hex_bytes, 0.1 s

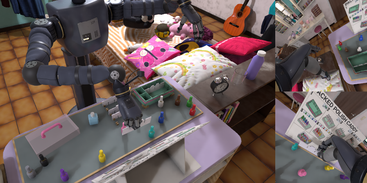R 3 675 527, 1 100 -1, 55 -2 -84, 0, tips 15 39 124, 23 53 126, 7 53 125, -10 40 60, -21 39 54. L 263 493 948, 0 100 0, -67 0 74, 96, tips 15 12 123, 21 -106 124, 4 -106 125, -13 -107 122, -28 -104 102. Base. Camera 831, 2 68 73, 100 -3 0

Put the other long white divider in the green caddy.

8D875E7FE7DE8057FEFFF80080080080080080080080080080180B7EC7FB80C7F1800800800800800800000800800800800800800800800800800800800800800800800800800
